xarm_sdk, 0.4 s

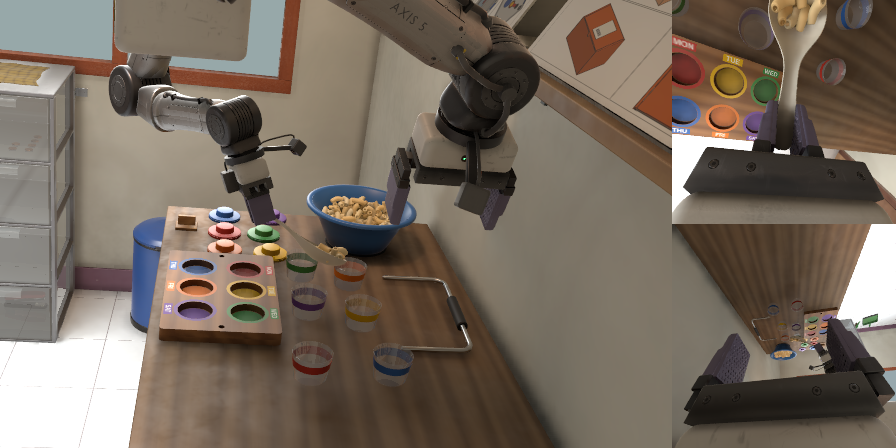R 255 -507 472, 2 31 -95, -100 7 0, 94. L 168 47 222, 34 -19 -92, 4 -97 22, 18. Base. Camera -78 -1245 775, 26 88 -39, 96 -23 13
right.set_servo_cartesian([255.1, -506.7, 472.3, 179.8, 18.0, -94.1])
right.set_gripper_position(850)
left.set_servo_cartesian([168.0, 47.0, 221.8, 166.6, -18.9, 6.7])
left.set_gripper_position(164)
base.move(0.0, 0.0, 0.0)

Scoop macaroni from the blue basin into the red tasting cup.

right.set_servo_cartesian([255.0, -506.6, 472.3, 179.8, 18.1, -94.1])
left.set_servo_cartesian([139.3, -11.0, 214.4, 164.3, -16.0, 0.7])
left.set_gripper_position(0)
